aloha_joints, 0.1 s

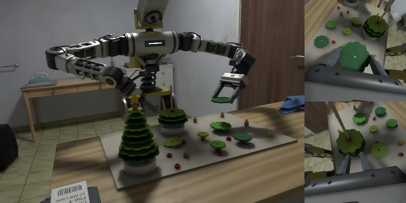R joints 74 66 -94 113 -68 41 -53, 403 -147 131, 11 70 -71, 99 -15 0, 29. L joints 61 57 -72 97 -69 57 -58, 465 157 141, 9 -70 -71, -99 -13 0, 85. Torso joints 423. Base. Camera 1219 -460 377, -91 34 -24, 37 93 -6
[1.068, 1.000, -1.251, 1.691, -1.206, 0.986, -1.007, 0.77, 1.290, 1.158, -1.645, 1.970, -1.187, 0.711, -0.926, 0.26, 0.423, 0.000, 0.000, 0.000]

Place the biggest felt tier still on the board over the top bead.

[1.155, 0.969, -1.293, 1.801, -1.245, 0.981, -0.867, 0.76, 1.268, 1.252, -1.645, 1.983, -1.176, 0.678, -0.936, 0.26, 0.422, 0.000, 0.000, 0.000]
